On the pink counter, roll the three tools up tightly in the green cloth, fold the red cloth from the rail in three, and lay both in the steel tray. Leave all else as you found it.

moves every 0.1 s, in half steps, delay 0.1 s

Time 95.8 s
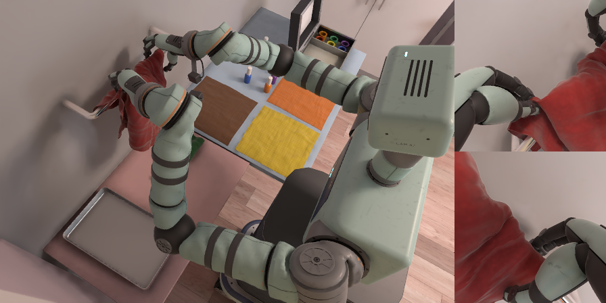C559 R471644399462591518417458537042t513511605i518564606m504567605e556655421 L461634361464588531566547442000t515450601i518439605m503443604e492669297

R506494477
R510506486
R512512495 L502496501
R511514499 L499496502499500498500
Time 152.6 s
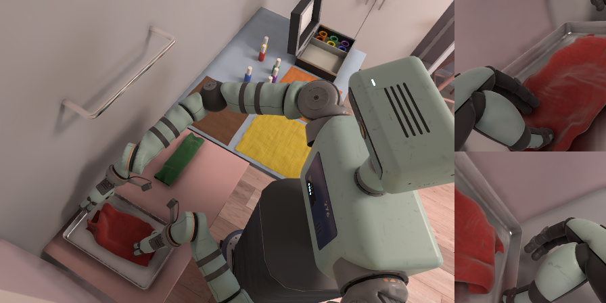C559 R429726332467594503435479427049t513508605i518570606m504569605e511674399 L465737309468590528577507564030t513482605i518440606m503439605e542709252

R512510478513496477500t500499500i500500499m499500500
R511518484509498484500t500506500i500496500m500498500 Lt500501499
R509522490505498491500t500499500i500502500m500501500
R507526496
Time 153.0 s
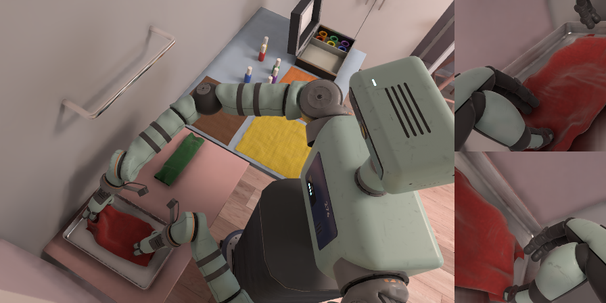C559 R431730329481598510435495424043t513512605i518567605m503568605e506668391 L465737309468590528577507564030t513482605i518440606m503439606e542709252

R507524498
R504522499 Lt499500500
R502518499 Lm500500499
R502512499
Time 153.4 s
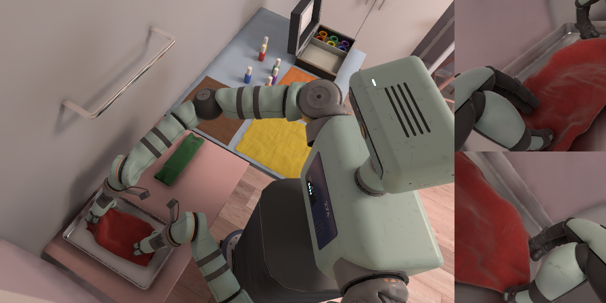C559 R432736328482598510436496424045t512510605i518569605m504569605e506671389 L465738309468590528577508564030t513482604i518440606m503439606e542709252

R502508501
hold
Lt500500501
hold
Lm500500501
Rt500497500i500503500m500503500
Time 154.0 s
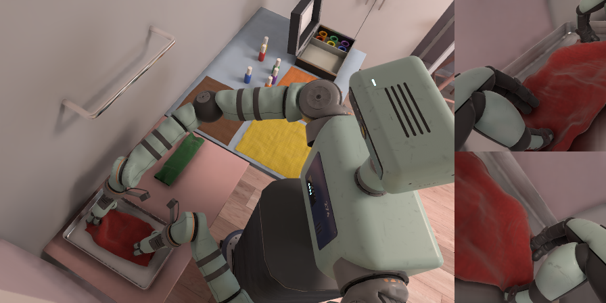C559 R432738328482598510436496424046t512510605i518569605m504569605e507672388 L465738309468590528577507564030t513482605i518440606m503439605e542709252

Rt500491500i500508500m500508500 Lt499500500
R502494499t500486500i500513500m500514500
Rt500485499i500514500m500515500
Rm500510500
hold
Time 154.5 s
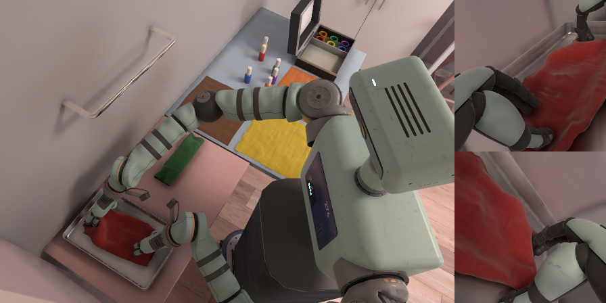C559 R432738328482598510436496424071t512498605i518582606m503581605e507672388 L465737309468590528577507564030t513482605i518440606m504439606e542709252

Lm500500499
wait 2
Lt499500499
R504490499 L502496499m500500501
R504478499 L504490501
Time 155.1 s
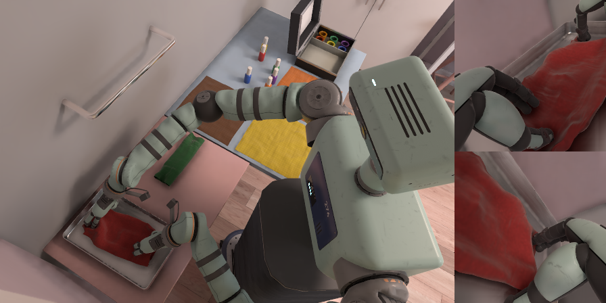C559 R432738328482598510436496424080t512493604i518586605m503586605e507672388 L465738309468590528577507564030t513482604i518440606m504439605e542709252

R504466501 L506480502e494498500
R507460504499500502500 L511468505e495498503
R514458510498502506500 L516458509499500504500t501500501
R523456521494502515500 L523454515497500512500
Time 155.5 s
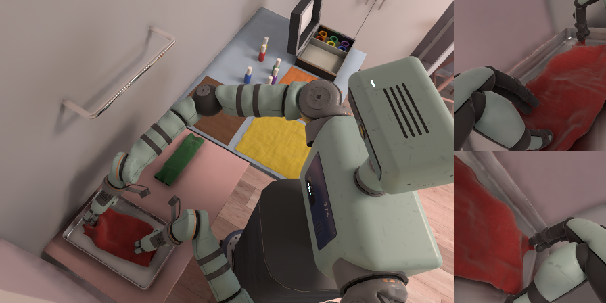C559 R433731329480598510435495424080t512493604i518586605m503586605e506669391 L467733310467590528577508564030t512482604i518440606m504439606e542709252

R533460532490502522500 L531452523495500519500
R541464540487504525500 L538448529493502527500
R546466544486506527500 L541446530491502531500e507504510
R547470546487512523500 L545442523490504528500e507504506
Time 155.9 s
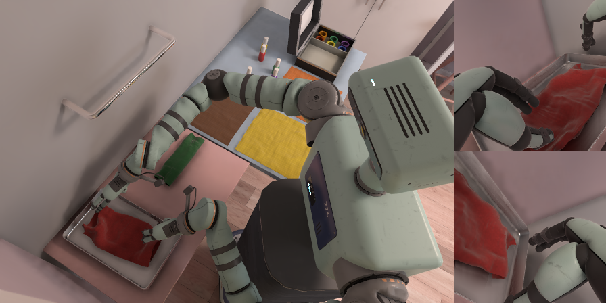C559 R439722336465593503436478427080t512493604i518586605m503586605e513670406 L473722315453585524575523562030t513482605i518440606m504439606e545711255

R547476546490522514500 L549434511491508525500e507504498
R550486545493532502500 L552424498493512519500e507504490
R552492545495540495500 L555418488492514514500e506504487
R553494548497544489500 L556416484492514512500e503502488
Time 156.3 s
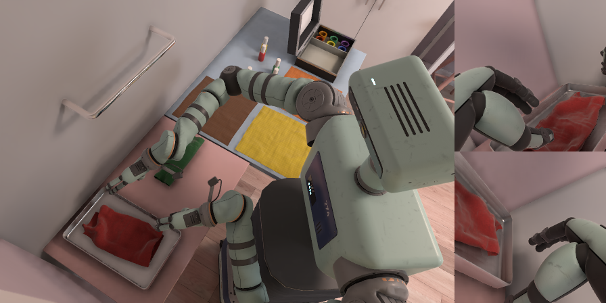C559 R449718347458591504425469442080t512493604i518586605m503586605e525678419 L483707317441578523573539555030t513482605i518440606m504439606e547712255

R555494548496546486500 L554418484492514512500e500500492
R555496548496546486500 L547428486493514510500e499498496
R553498550497546487500 L538444490493510509500e498498501
R553496550498548485500 L523466492496506505500
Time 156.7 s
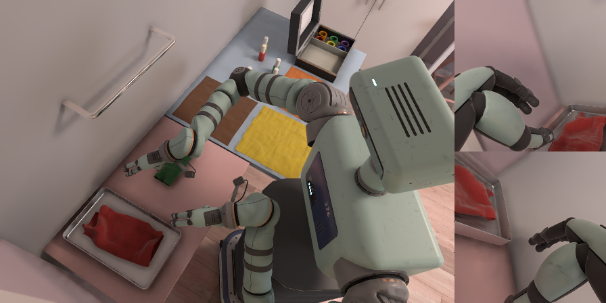C559 R461717358470595513408475471080t512493604i518586605m503586605e533682423 L494690314437574525575548545030t513482605i518440606m504439606e547712253

R553498550498548485500 L509484496
R551502547498546485500
R552508545497546487500 L502498499
R550516545497548489500e527532493
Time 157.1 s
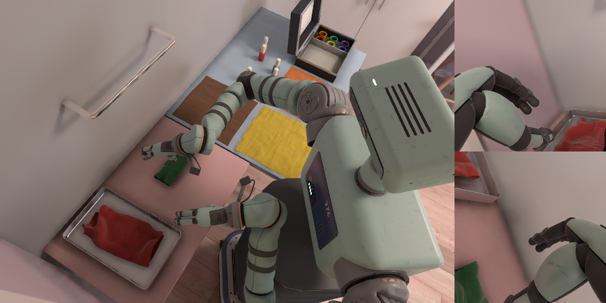C559 R472718370485597518401484506080t512493604i518586605m503586605e539687424 L496687314437573525575550543030t513482605i518440606m504439606e547712254

R548524544497548489500e528534489
R546528542499546489500
R544526537499542489500
R534520528500532492500
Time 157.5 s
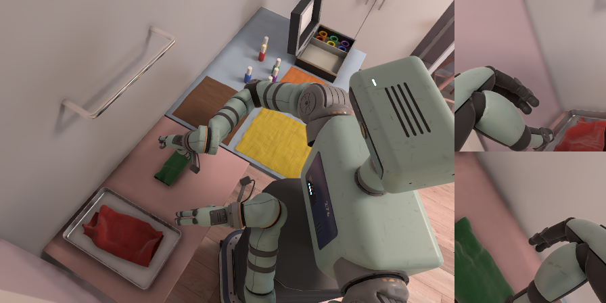C559 R483723380499598518408492539080t512493604i518586605m503586605e546694423 L496688314437573525575550543030t513482605i518440606m504439606e547713254

R522514517502520494500
R512508508501510496500
hold
hold
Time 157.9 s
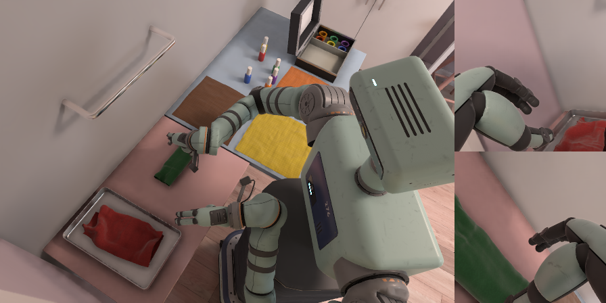C559 R486726383505598518414495551080t512493604i518586605m503586605e551700420 L496688314437573525575550543030t513482605i518440606m504439606e547713254

hold
hold
R502504499
R502514499
R502528499
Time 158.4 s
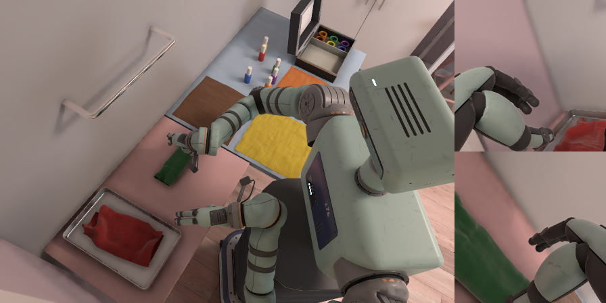C559 R487727383505598518414495551080t512493604i518586605m503586605e551700420 L496688314437573525575550543030t513482605i518440606m504439606e547713254

R504536499499498502500
R504538501e503490513
R502536499e500492508
R501526498
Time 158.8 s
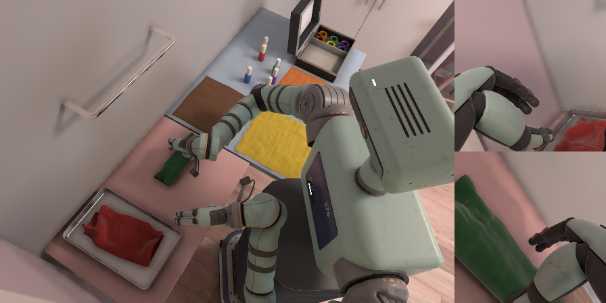C559 R487736384504598518414494550080t512493604i518586605m503586605e552699422 L496688314437573525575550543030t513482605i518440606m504439606e547713254

R502514499
R502504499
hold
hold
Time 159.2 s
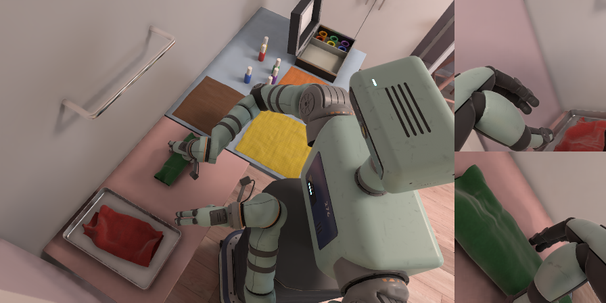C559 R487739384504598518414494550080t512493604i518586605m503586605e552698422 L496688314437573525575550543030t513482605i518440606m504439606e547712254

R501498498t500505501i500499500m500497500
Rt500511501i500493500m500492500
R501498498t500514501i500490500m500488500
Rt500511500i500490500m500488500
R502498501t501510500i500490500m500488500
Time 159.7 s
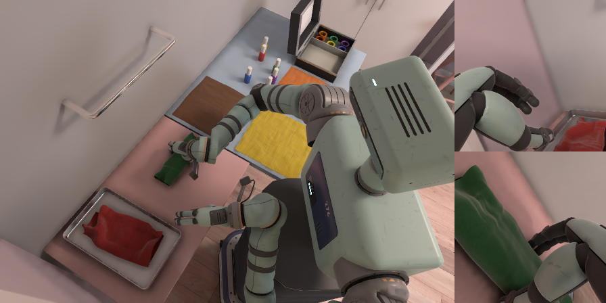C559 R486739384504598517414495550061t512503605i518577606m503577605e552698422 L496688314437573525575550543030t513482605i518440606m504439606e547712254

Rt501510500i500490500m500488500
Rt501511500i500490500m500488500
R501500498t500510500i500489500m500488500
Rt500510500i500488500m500487500
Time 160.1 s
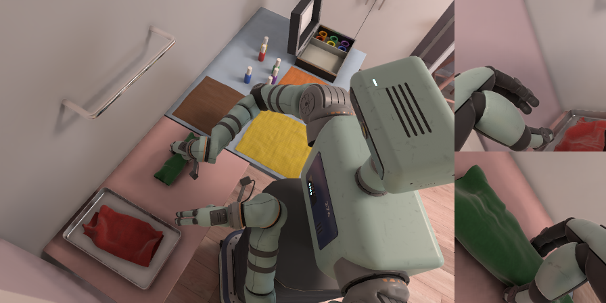C559 R486739384504598517414495550041t512510605i518565606m503564606e552698423 L496688314437573525575550543030t513482605i518440606m504439606e547712254

Rt501499499i500491499m500498499
Rt501509499i500493498m500495498
R502500499t502518497i500489497m500494497
Rt503525496i500486496m500492497
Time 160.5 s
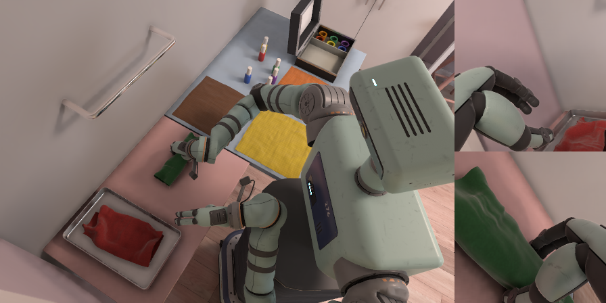C559 R486739384504598517414495550040t511508605i518561606m503561606e552698422 L496688314437573525575550543030t513482605i518440606m504439606e547712254

hold
Rt502518496i499490497m500492498
Rt501509498i499494499m500494500
Rt500502500i500497500m500497501
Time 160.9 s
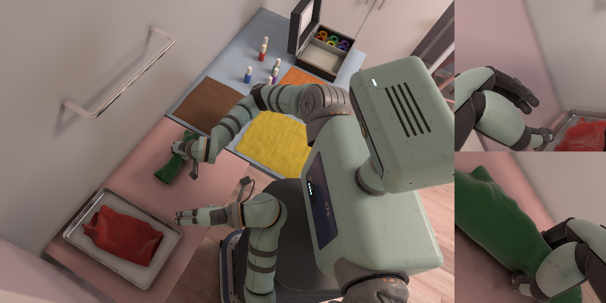C559 R486740384504598518414495550013t513526603i517551603m503553603e552698422 L496688314437573525575550543030t513482605i518440606m504439606e547712254

Ri500497500
Rt500503500i500496500m500497500
Rt500504499m500496499
Rt500505499i500495499
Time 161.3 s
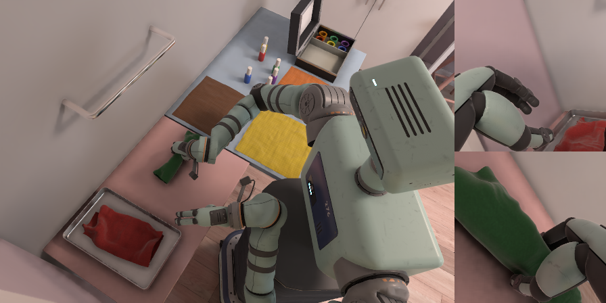C559 R486739384504598518414494550013t513524604i517550604m503551605e552698422 L496688314437573525575550543030t513482605i518440606m504439606e547712254

Rt500507499i500495499m500496500
Ri500495499
Rt500508498i500494498m501496499
Rt500511497i500492498m501494498
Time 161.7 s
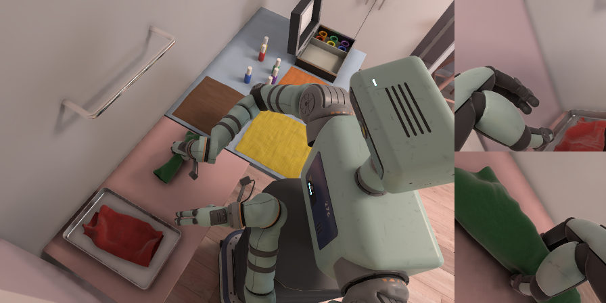C559 R486739384504598518414494550013t513524604i518549605m503550605e552698422 L496688314437573525575550543030t513482605i518440606m504439606e547712254

Rt501512497
Rt501514496i499491497m500494498
R502492499i499491497m500494498
R502482499t501512497i499492497
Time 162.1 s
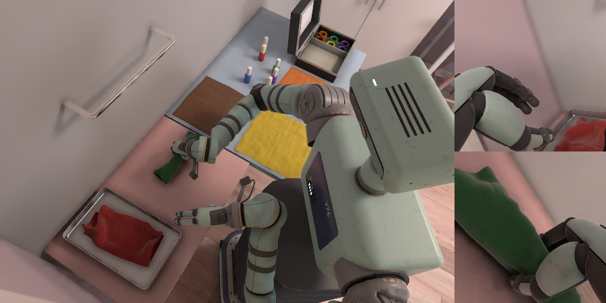C559 R486739384504598518414494550012t513524604i518548605m504549605e552698422 L496688314437573525575550543030t513482605i518440606m504439606e547712254

R502466499t500509498i499494498m500496499
R501450498t500505499i500497499m500497499
R499436496500498500500e488496497
R498432491500492500500t500505499e482494497
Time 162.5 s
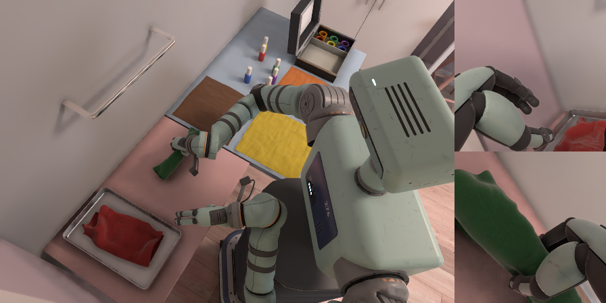C559 R486731384504598517414495550012t513523605i518548605m503548605e552698422 L496688314437573525575550543030t513482605i518440606m504439606e547712254

R491442479502482501500t500504499e476488497
R483456464501474502500i500498500m500498500e469482500
R476468452501464504500
R473480447501458504500t500503500
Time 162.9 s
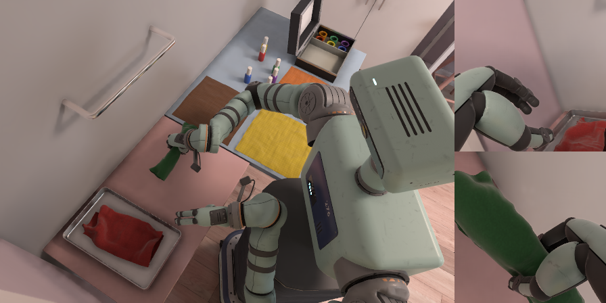C559 R483721378500598518407493536013t513522605i518548605m503548606e547696422 L496688314437573525575550543030t513482605i518440606m504439606e547712254

R472482444501456504500
R472482444501454504500
R472482443498454506500t500504499
R472482443498454506500m500498499
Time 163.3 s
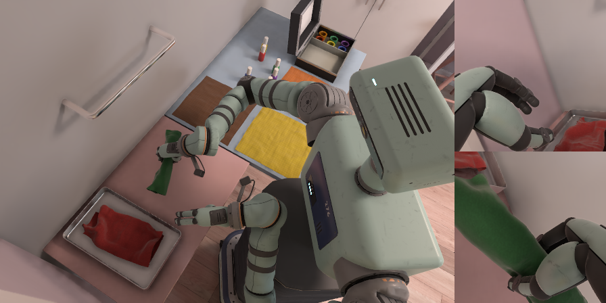C559 R476717366491598518401490503013t513522605i518548606m503547606e540690422 L496688314437573525575550543030t513482605i518440606m504439606e547712254

R471482446499456504500
R474482451499460504500
R482486462499468504500
R489490474499480504500
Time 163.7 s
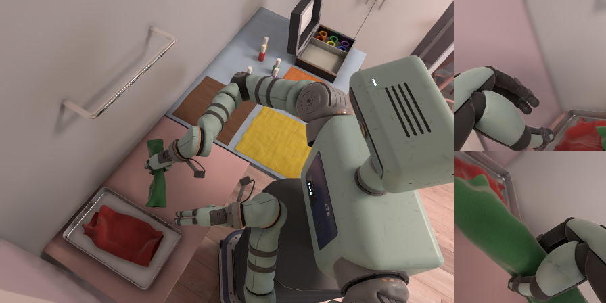C559 R470714355483598513405487473013t513522605i518548606m503547605e534686421 L496688314437573525575550543030t513482605i518440606m504439606e547712254

R496494486499490502500
hold
hold
R502496499
hold
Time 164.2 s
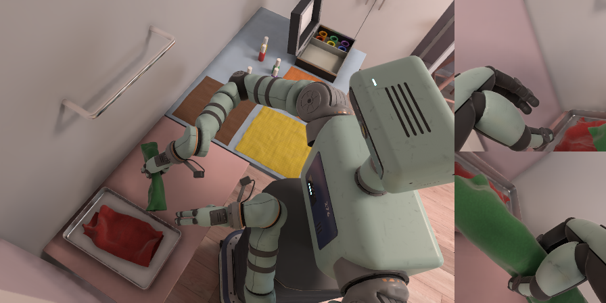C559 R469714353481597512407486466013t513522605i518548606m503547605e533685421 L496688314437573525575550543030t513482605i518440606m504439606e547712254

hold
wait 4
R496496486500492500500
R487498472500484500500
R476500452499474502500
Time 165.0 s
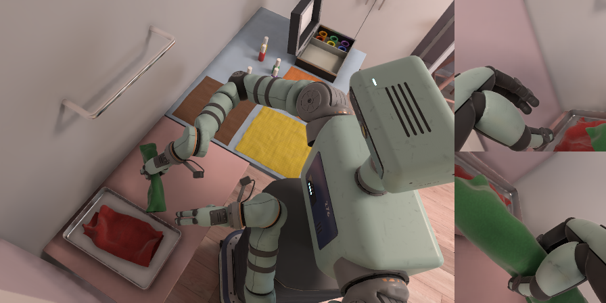C559 R468714351481597511408486463013t513522605i518548606m503547605e532684420 L496688314437573525575550543030t513482605i518440606m504439606e547712254

R469500433498464501500
R464502421498458501500e456486463
R460502418498456501500
R460500418497456503500
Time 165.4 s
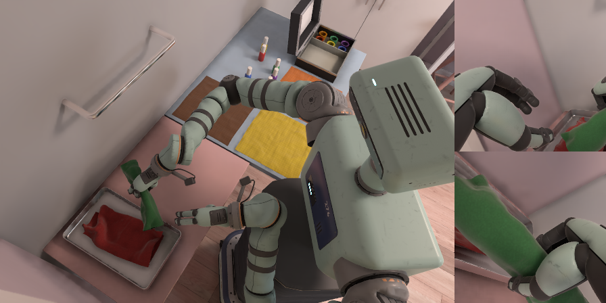C559 R460715336478597505422485440013t513522605i518548606m503547605e525683414 L496688314437573525575550543030t513482605i518440606m504439606e547712254

R460500418497456503500
R463506425499458502500
R467512433498464501500
R475524447498476501500
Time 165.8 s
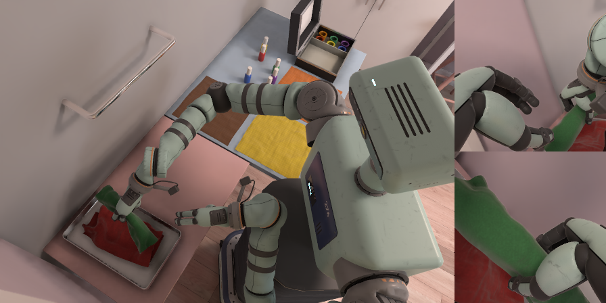C559 R452717319477597497445484418013t513522605i518548606m503547605e515679403 L496688314437573525575550543030t513482605i518440606m504439606e547712254

R484536462499488502500
R488542470499494502500
R489542472
R487540472
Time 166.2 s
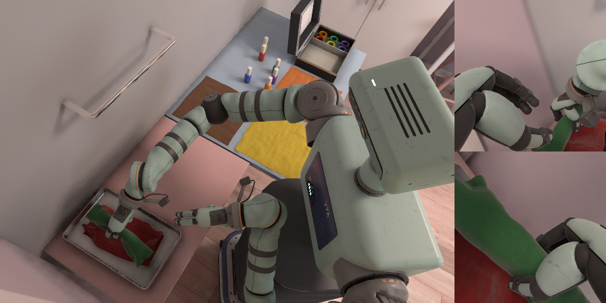C559 R448724312477597494452483414013t513522605i518548606m503547605e512681393 L496688314437573525575550543030t513482605i518440606m504439606e547712254

R485536471
R487530473502500499500
R489526478505500497500
R496518486507500498500
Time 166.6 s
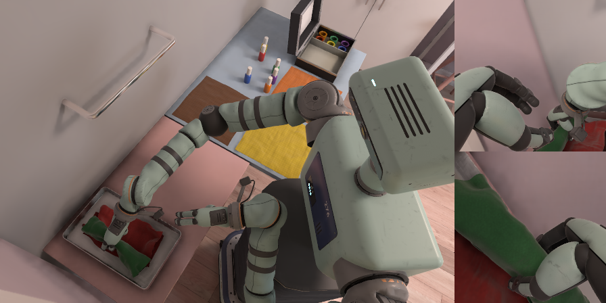C559 R444734305478597495452484413013t513522605i518548606m503547605e511683383 L496688314437573525575550543030t513482605i518440606m504439606e547712254

R500508492505500497500
R501502496
R502498499502500501500
hold
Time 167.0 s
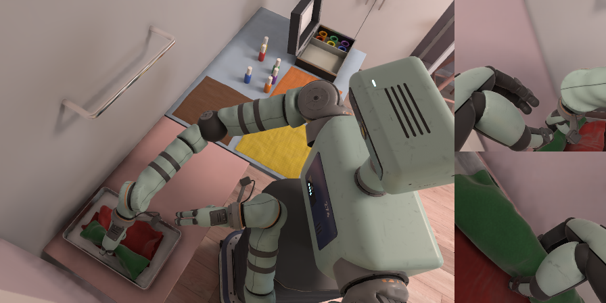C559 R443736303479598498452488413013t513522605i518548606m503547605e511683379 L496688314437573525575550543030t513482605i518440606m504439606e547712254

hold
R502498501
R503498503t499500500i500504501m500504501
R503496503502500499500t499494500i500514501m500514501
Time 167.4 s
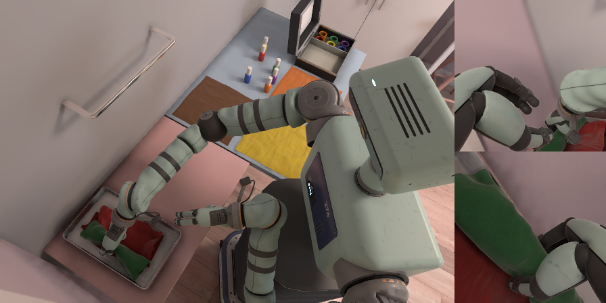C559 R443736304479598498452488413013t513522605i518548606m503547605e511683378 L496688314437573525575550543030t513482605i518440606m504439606e547712254

Rt500489500i500520500m500520500
R504496501502500499500t500489500m500517499
R504496501502500499500
R504496501504500499500
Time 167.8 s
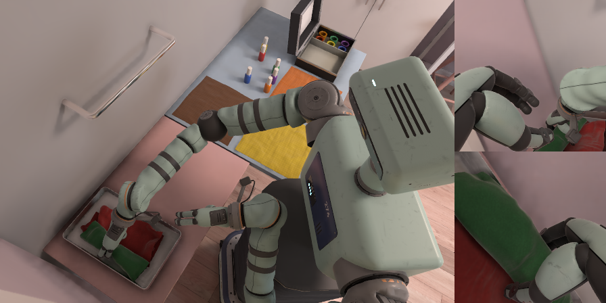C559 R444736304480598500452490413042t513512605i518566606m503566606e510682379 L496688314437573525575550543030t513482605i518440606m504439606e547712254

R506496502505500497500
R505496504
R503494503502500499500
R503488503
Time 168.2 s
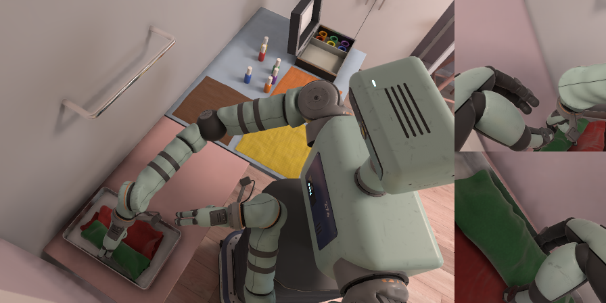C559 R444736305482598502452493413046t513510605i518568606m503568605e510682378 L496688314437573525575550543030t513482605i518440606m504439606e547712254

R505478504502500499500
R505466504
R507454506
R513448520498500501500
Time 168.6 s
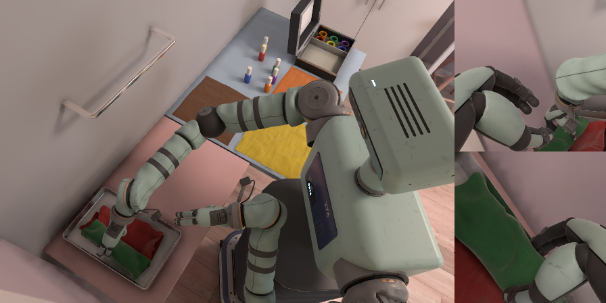C559 R444732305482598504452495412046t513510605i518568606m503568605e509680380 L496688314437573525575550543030t513482605i518440606m504439606e547712254

R521446535
R531446552495500503500
R540448567493500502500
R546446573493500502500
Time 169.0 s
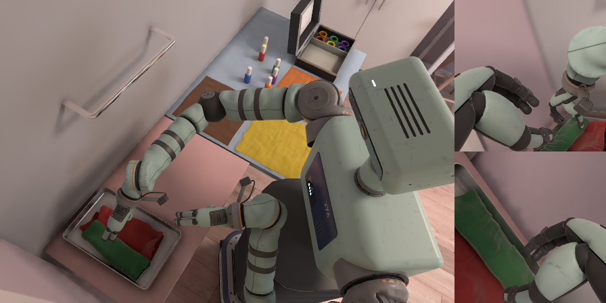C559 R449720315480598501452491413046t513510605i518568606m503568605e510677392 L496688314437573525575550543030t513482605i518440606m504439606e547712254

R546448575493500504500
R542450572493500504500
R540452565493500502500
R532462548496500501500
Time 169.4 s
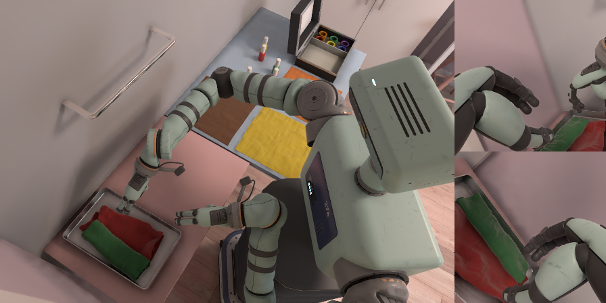C559 R458709331477597495452484414046t513510605i518568606m503568605e518673412 L496688314437573525575550543030t513482605i518440606m504439606e547712254

R521476531
R510488515498500499500
hold
hold
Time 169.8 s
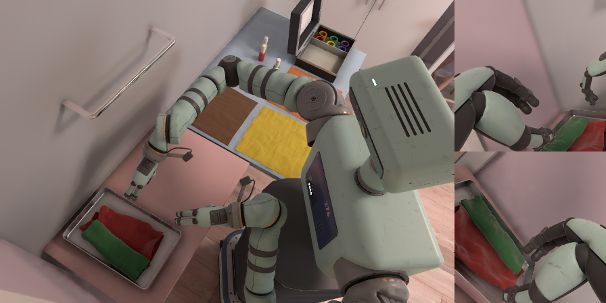C559 R462705337476597493452482414046t513510605i518568606m503568605e522670421 L496688314437573525575550543030t513482605i518440606m504439606e547712254

hold
hold
hold
hold
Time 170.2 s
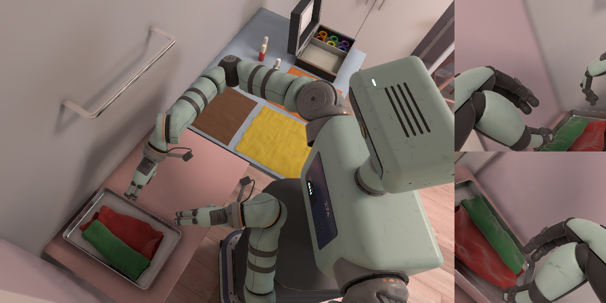C559 R462705337477597493452482414046t513510605i518568606m503568605e523670421 L496688314437573525575550543030t513482605i518440606m504439606e547712254

hold
hold
hold
hold
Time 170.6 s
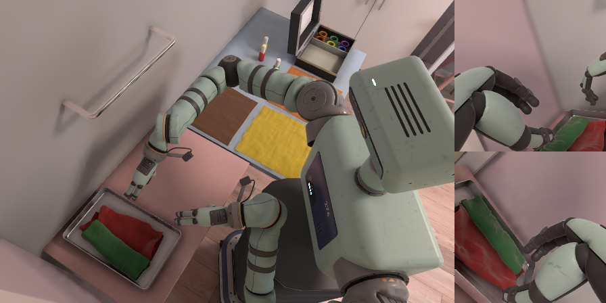C559 R462705337477597493452482414046t513510605i518568606m503568605e523670421 L496688314437573525575550543030t513482605i518440606m504439606e547712254

done
